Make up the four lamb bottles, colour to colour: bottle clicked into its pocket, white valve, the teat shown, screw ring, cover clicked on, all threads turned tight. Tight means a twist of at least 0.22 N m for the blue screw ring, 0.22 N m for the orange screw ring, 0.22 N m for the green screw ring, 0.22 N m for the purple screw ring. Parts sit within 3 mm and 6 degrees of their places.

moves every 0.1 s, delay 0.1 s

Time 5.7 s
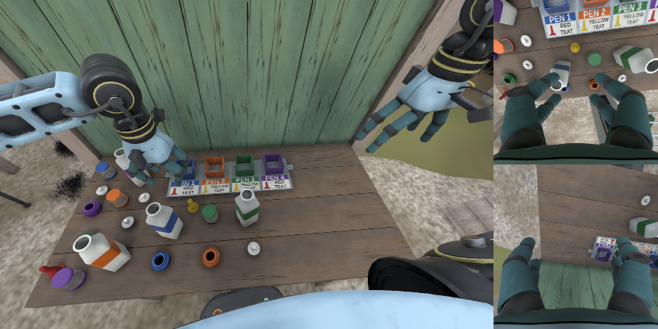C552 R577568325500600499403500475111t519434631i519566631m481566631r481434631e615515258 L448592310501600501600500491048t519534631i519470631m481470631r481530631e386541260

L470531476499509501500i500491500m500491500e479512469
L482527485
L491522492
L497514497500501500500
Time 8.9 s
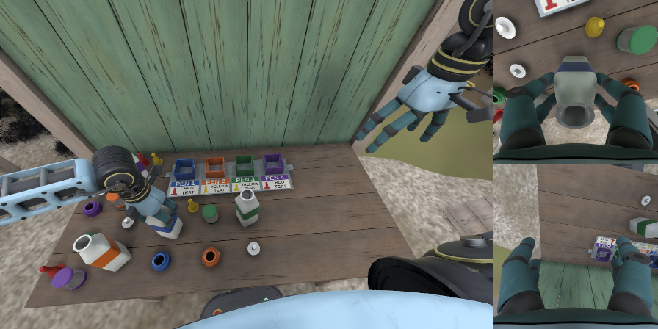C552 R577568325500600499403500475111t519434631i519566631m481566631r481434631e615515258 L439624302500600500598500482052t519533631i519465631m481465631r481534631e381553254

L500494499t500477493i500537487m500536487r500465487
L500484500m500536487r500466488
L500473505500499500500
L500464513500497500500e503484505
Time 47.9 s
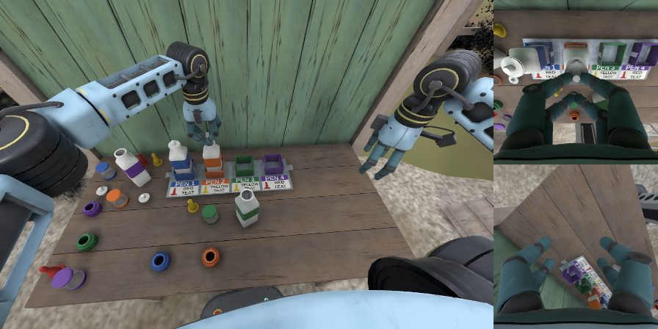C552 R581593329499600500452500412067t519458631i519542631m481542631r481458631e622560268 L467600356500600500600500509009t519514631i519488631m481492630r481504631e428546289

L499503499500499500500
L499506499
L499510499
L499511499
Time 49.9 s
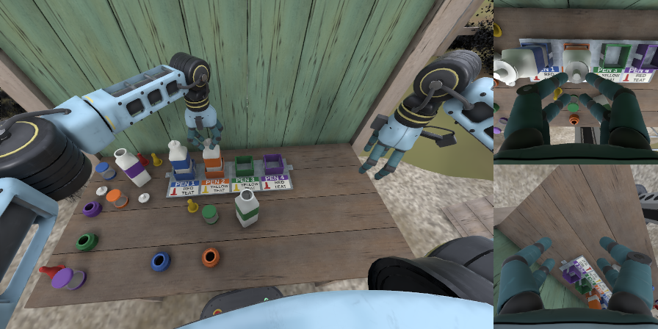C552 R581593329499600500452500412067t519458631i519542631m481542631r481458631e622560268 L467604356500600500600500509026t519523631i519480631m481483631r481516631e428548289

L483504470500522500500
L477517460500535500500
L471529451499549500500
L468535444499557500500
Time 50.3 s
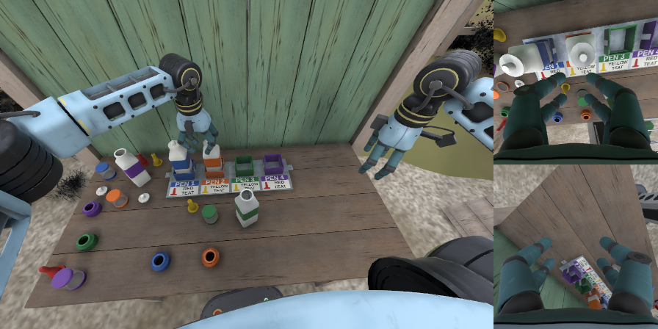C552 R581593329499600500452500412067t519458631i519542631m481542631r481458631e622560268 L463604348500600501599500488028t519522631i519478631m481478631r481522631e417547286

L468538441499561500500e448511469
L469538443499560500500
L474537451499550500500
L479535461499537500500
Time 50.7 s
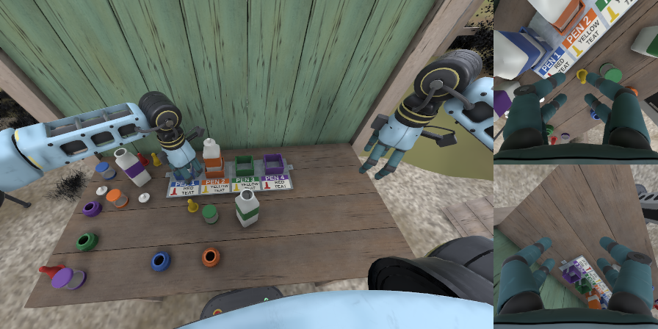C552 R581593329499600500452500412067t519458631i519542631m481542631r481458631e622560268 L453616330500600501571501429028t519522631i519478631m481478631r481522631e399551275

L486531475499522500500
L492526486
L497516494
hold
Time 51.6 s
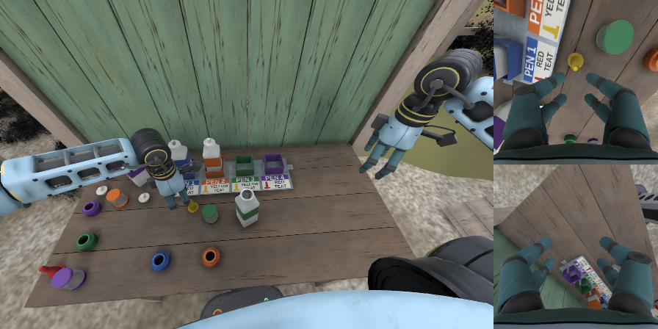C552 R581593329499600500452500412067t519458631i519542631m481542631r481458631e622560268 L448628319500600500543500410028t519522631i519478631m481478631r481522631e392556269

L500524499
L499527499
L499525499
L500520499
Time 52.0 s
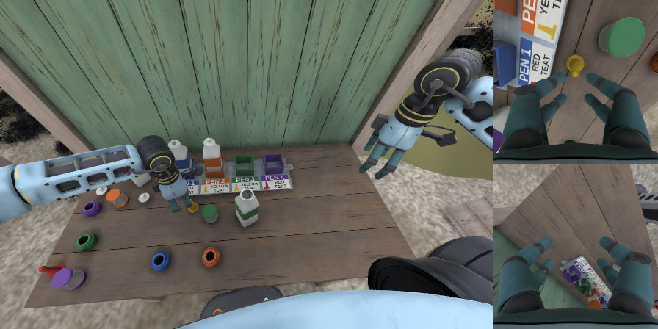C552 R581593329499600500452500412067t519458631i519542631m481542631r481458631e622560268 L448635320500600500542500409028t519522631i519478631m481478631r481522631e393559270

L500512499
hold
hold
hold
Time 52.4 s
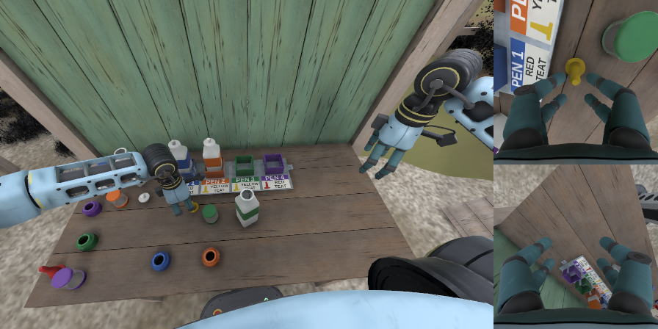C552 R581593329499600500452500412067t519458631i519542631m481542631r481458631e622560268 L448640320500600500542500409028t519522631i519478631m481478631r481522631e394561270

hold
L499500499t500496500i500505500m500504500r500494500
hold
L499501499t500496500i500505500m500504500r500494500
Lt500496500i500505500m500504500r500494500
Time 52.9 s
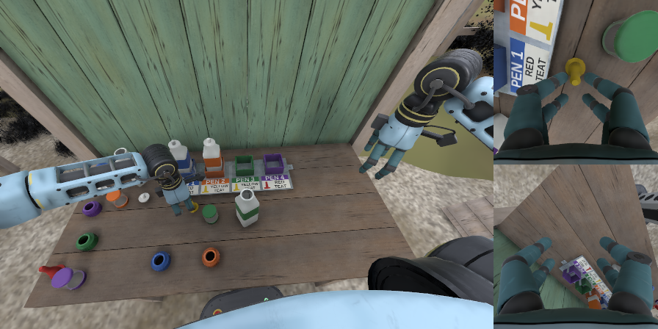C552 R581593329499600500452500412067t519458631i519542631m481542631r481458631e622560268 L448641320500600500542500409020t519519631i519482631m481481631r481517631e394561270

Lt500496500i500505500m500504500r500494500
Lt500496500i500505500m500504500r500494500
Lt500496500i500505500m500504500r500494500
Lt500501500i500500499m500504500r500494500
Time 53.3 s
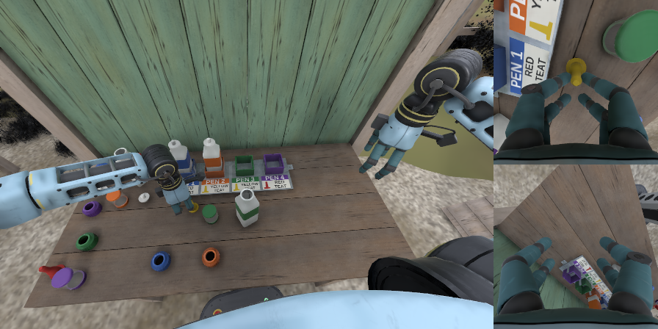C552 R581593329499600500452500412067t519458631i519542631m481542631r481458631e622560268 L448641320500600500542500409012t519515631i519486631m481486631r481511631e394561270

Lt500501500m500504501r500494500
Lm500504501
Lm500505500
Li500499501m500506500
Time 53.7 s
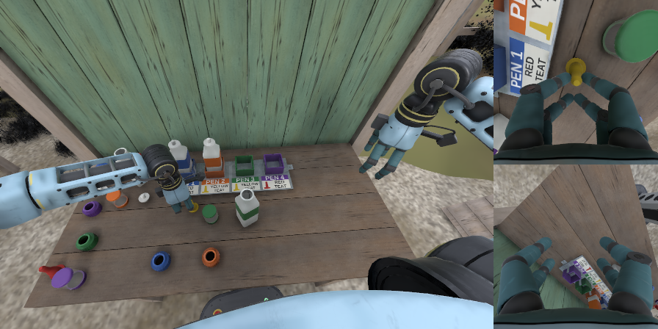C552 R581593329499600500452500412067t519458631i519542631m481542631r481458631e622560268 L448641320500600500542500409013t519515631i519486631m481490632r481505632e394561270

L499498499t500497499i500503499m500504498r500496498
L499496499t500494498i500508498m500508496r500490496
L500487499500499500500t500493497i500510496m500510494r500488494
L500476500500496500500t500494498m500510495
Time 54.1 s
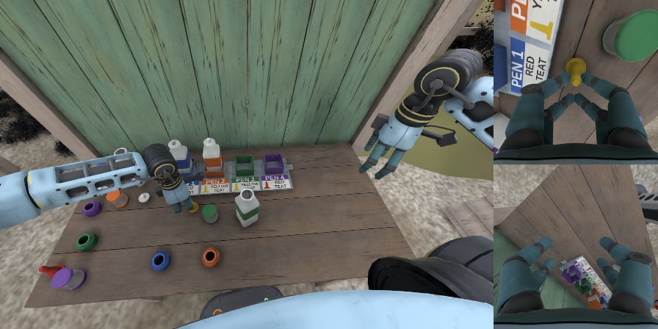C552 R581593329499600500452500412067t519458631i519542631m481542631r481458631e622560268 L448640320500600500542500409010t519514631i519487631m481492631r481504631e394561270

L502460502500488500500
L503446506500478500500
L507436512500468500500i500508497
L511431519500461500500
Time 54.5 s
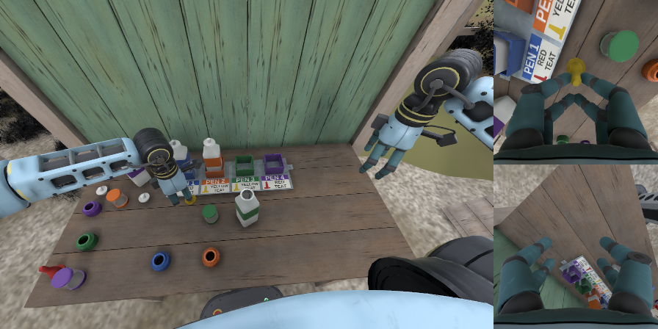C552 R581593329499600500452500412067t519458631i519542631m481542631r481458631e622560268 L448626321500600500556500417009t519513630i519488630m481492631r481504631e393557270

L517432528500457500500e523470520
Re500498501 L522437537499456500500e532472525
L526445545500455500500
L530452550500456500500
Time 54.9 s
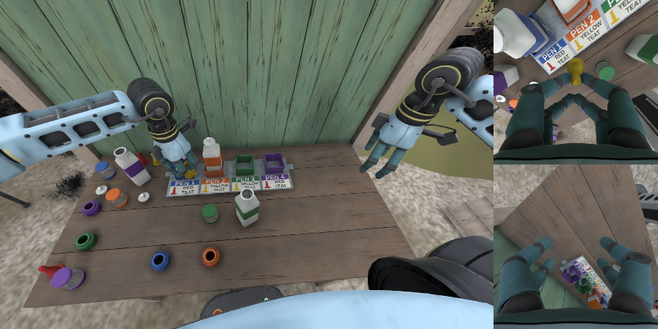C552 R581592329499600500452500412067t519458631i519542631m481542631r481458631e622560268 L454604332500600500589500454008t519512630i519488630m481492631r481504631e399547275

L529461549501460500500
L527468546501465500500
L522477539501475500500
L518485531501484500500
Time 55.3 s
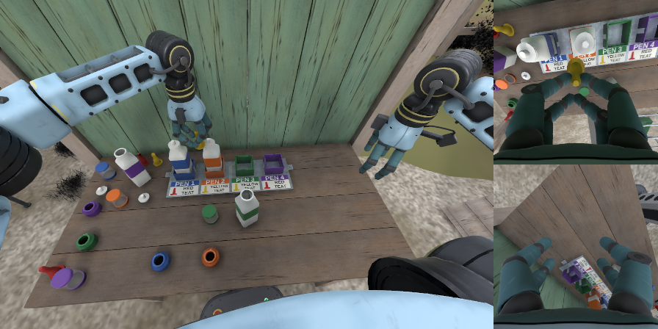C552 R581593329499600500452500412067t519458631i519542631m481542631r481458631e622560268 L463591348500600499600500498008t519512630i519488630m481492631r481504631e417541285

L512497520501491500500
L506506511502496500500
L502509505
hold
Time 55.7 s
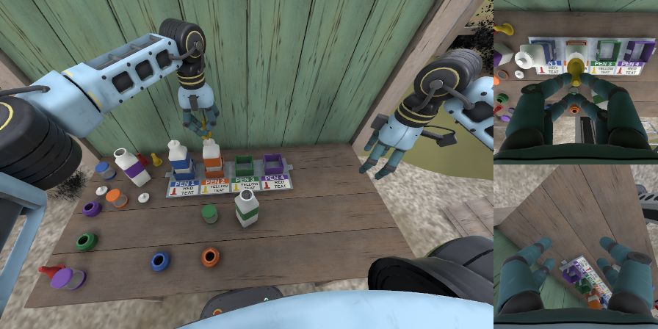C552 R581593329499600500452500412067t519458631i519542631m481542631r481458631e622560268 L467590355500600499600500509008t519512630i519488630m481492631r481504631e429541289

hold
hold
hold
hold
L499504498
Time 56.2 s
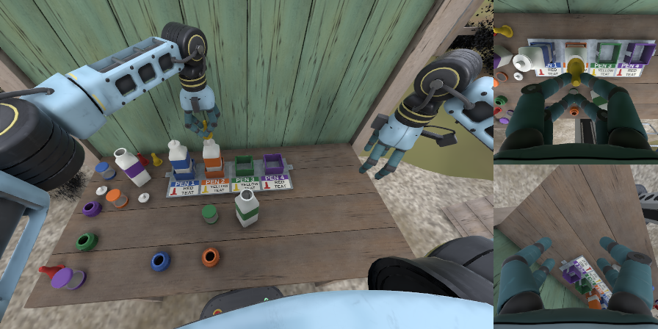C552 R581593329499600500452500412067t519458631i519542631m481542631r481458631e622560268 L468591356500600500600500509008t519512630i519488630m481492631r481504631e430541289

L499508498
L499511498
L499512498
L499512498
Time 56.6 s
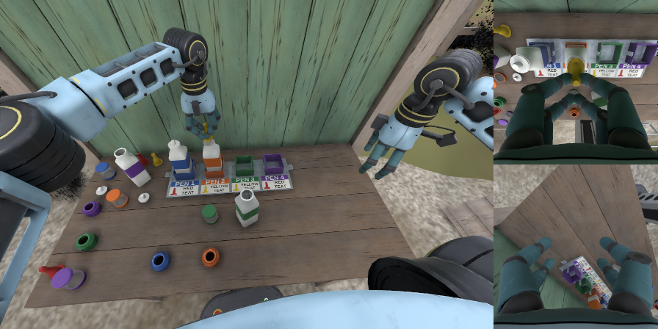C552 R581593329499600500452500412067t519458631i519542631m481542631r481458631e622560268 L468594356500600500600500509008t519512630i519488630m481492631r481504631e430542289

L499511498
L499510498
L499508498
hold
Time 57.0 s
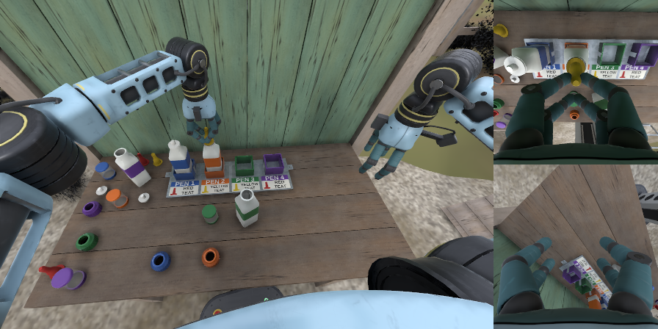C552 R581593329499600500452500412067t519458631i519542631m481542631r481458631e622560268 L468598356500600500600500509009t519513630i519488630m481492631r481504631e429544289

hold
hold
L500500499t500498499i500504499m500505498r500495498
L500499499t500499500i500501500m500501500r500501500
Lt500502500i500498500m500498500r500502500
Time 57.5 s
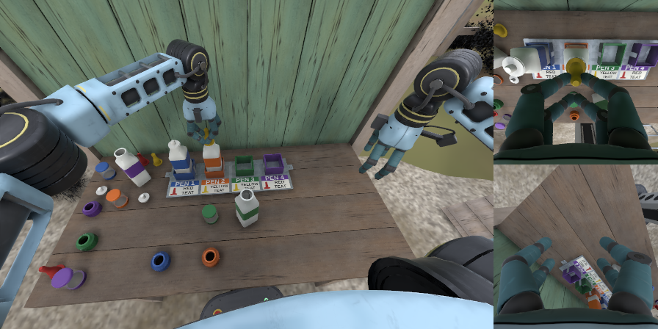C552 R581593329499600500452500412067t519458631i519542631m481542631r481458631e622560268 L468598356500600500600500509010t519513630i519487631m481492631r481504631e429545289

L499497499t500504500i500496500m500496500r500504500
L499489499t500510500i500490500m500487500r500515500
L499480498i500490500r500516500
L496474496t500504500i500496500
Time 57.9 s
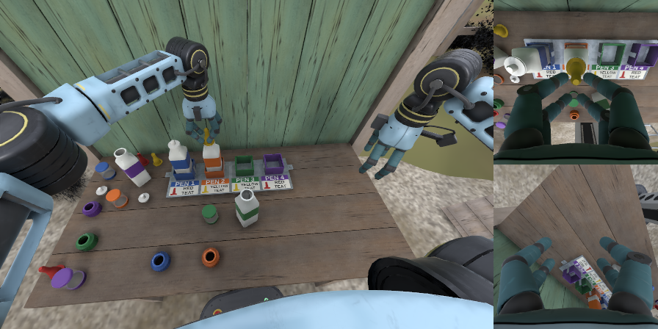C552 R581593329499600500452500412067t519458631i519542631m481542631r481458631e622560268 L468597356500600500600500509024t519520631i519480631m481484631r481513632e429544289

L492475492
L482483485500502500500
L471493477500503500500
L459504468500507500500
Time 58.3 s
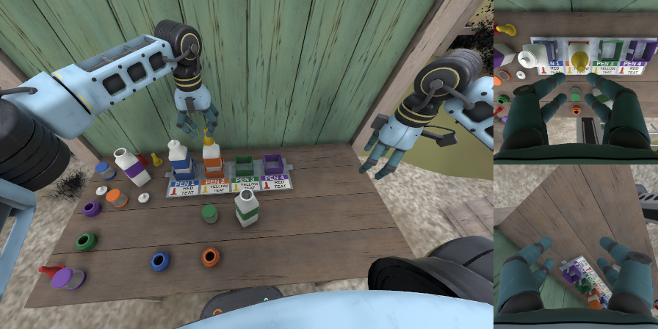C552 R581593329499600500452500412067t519458631i519542631m481542631r481458631e622560268 L464590353500600500600500508028t519522631i519478631m481478631r481522631e425541288

L450511460499510500500
L444516454499514500500
L442518452499517500500
L441519451499518500500
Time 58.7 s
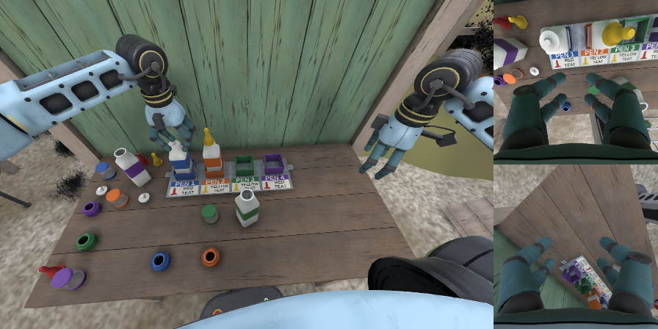C552 R581593329499600500452500412067t519458631i519542631m481542631r481458631e622560268 L448593340500600501600500496028t519522631i519478631m481478631r481522631e406542280

L440520451499519500500
L440520451499519500500
L440520451499519500500e458508442
L440520451499519500500
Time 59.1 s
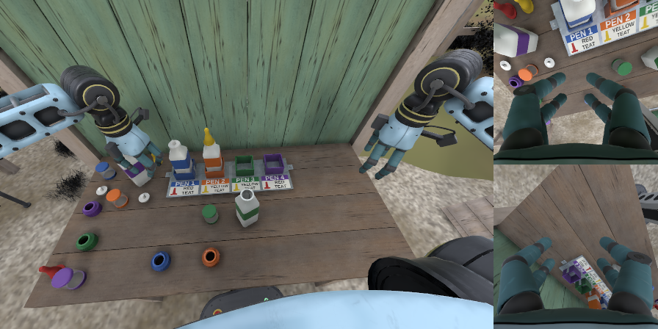C552 R581593329499600500452499412067t519458631i519542631m481542631r481458631e622560268 L429600324500600501597500474028t519522631i519478631m481478631r481522631e387546263

L440519451499519500500
L440520452499519500500
L440520451498519501500
L440520451499519501500
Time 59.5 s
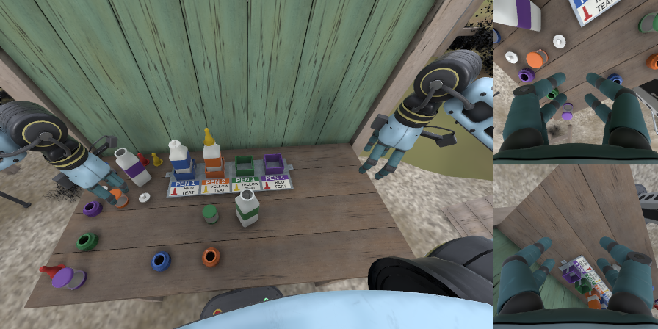C552 R581593329499600500452500412067t519458631i519542631m481542631r481458631e622560268 L409606309501600501589500454028t519522631i519478631m481478631r481522631e376549242

L441519452499519501500
L440520452499519501500
L440519452499518501500
L441519452499518500500
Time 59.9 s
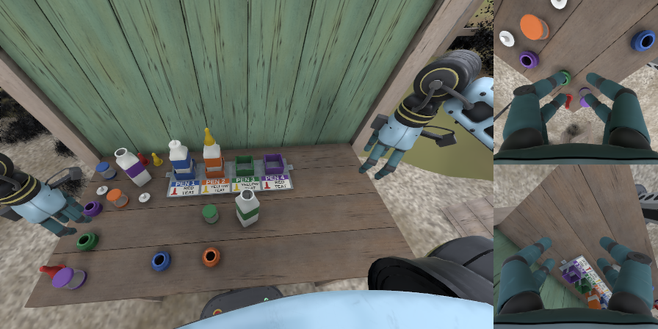C552 R581593329499600500452500412067t519458631i519542631m481542631r481458631e622560268 L390613293500600500576500436028t519522631i519478631m481478631r481522631e373551220

L442519452499518500500
L445519454500515501500e511501459
L449518458500512501500e511501466
L458518465500508501500e509502476
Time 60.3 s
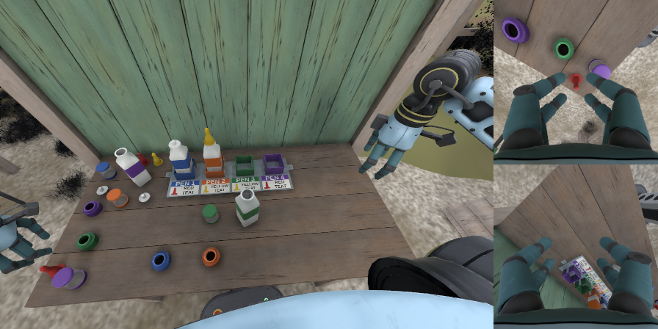C552 R581593329499600500452500412067t519458631i519542631m481542631r481458631e623560268 L371619277501600500563500422028t519522631i519478631m481478631r481522631e376551203

L468519474500505501500e506501486
L481520484e503502494
L491519491
L497513496
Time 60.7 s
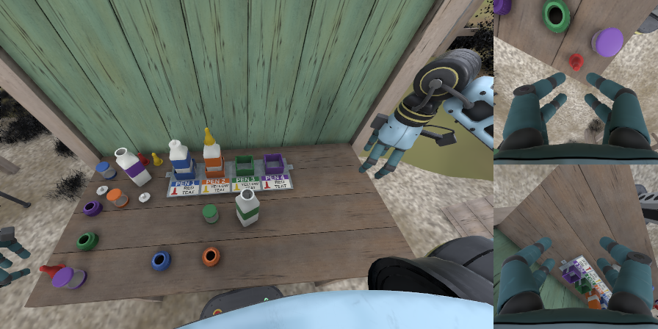C552 R581593329499600500452500412067t519458631i519542631m481542631r481458631e623560269 L360627269500600500558500418028t519522631i519478631m481478631r481522631e378552197

hold
L500502499500500500500
hold
hold
hold
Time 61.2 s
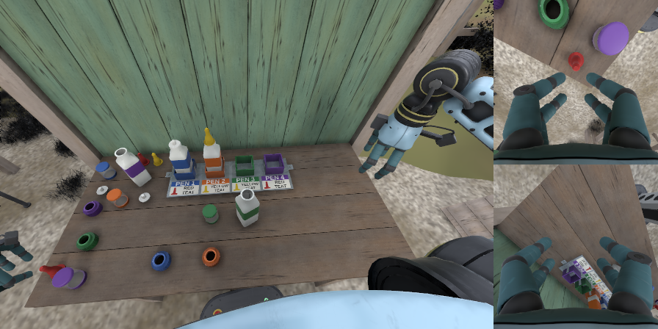C552 R581593329499600500452500412067t519458631i519542631m481542631r481458631e623560269 L360629268500600500558500418028t519522631i519478631m481478631r481522631e378552197

hold
hold
L502499500
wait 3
L501507500
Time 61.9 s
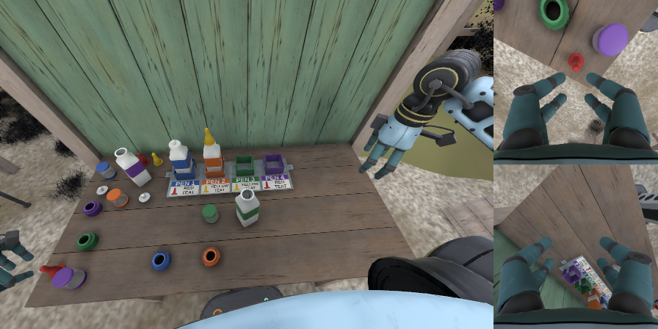C552 R581593329499600500452500412067t519458631i519542631m481542631r481458631e623560269 L360629268500600500558500418028t519522631i519478631m481478631r481522631e378552197

L502515500
L502523500
L501527499
L501525499
